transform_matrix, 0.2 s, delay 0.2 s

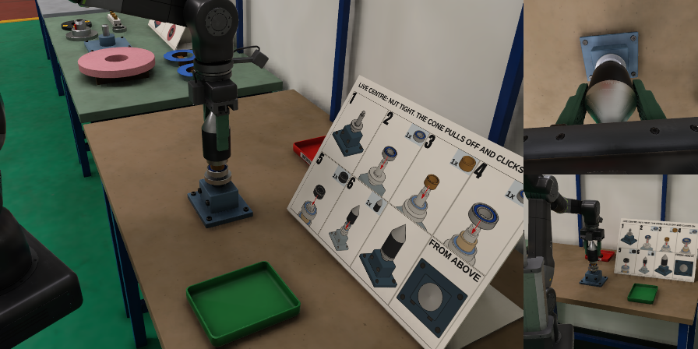R 445 -229 161, 0 0 -100, -39 -92 0, 53. Base. Camera -135 -875 595, 63 58 -51, 68 -74 0
matrix: 0.923 -0.386 -0.004 0.445 -0.386 -0.923 0.000 -0.229 -0.003 0.002 -1.000 0.161; gripper: 0.053
base: 0.000 0.000 0.000

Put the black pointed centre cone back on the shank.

matrix: 0.923 -0.385 -0.003 0.445 -0.385 -0.923 -0.001 -0.229 -0.002 0.002 -1.000 0.154; gripper: 0.043
base: 0.000 0.000 -0.001
